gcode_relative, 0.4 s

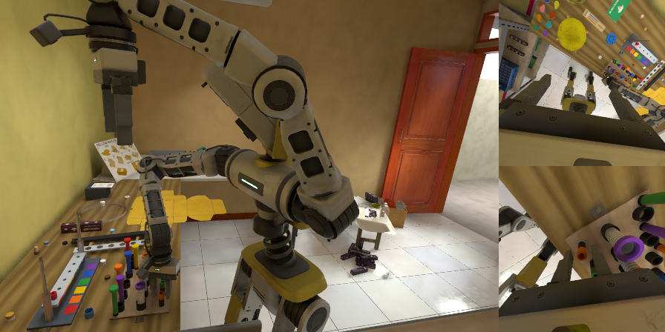R 303 -175 45, 0 0 -100, 79 -62 0, 35. L 440 77 611, 0 0 -100, 0 -100 0, 110. Base. Camera 515 575 693, -55 -79 -27, -83 55 7

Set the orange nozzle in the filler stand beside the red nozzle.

T1 G91 G1 X0.2 Y-0.2 Z1.9 A0.0 B0.0 C0.0 S12.8
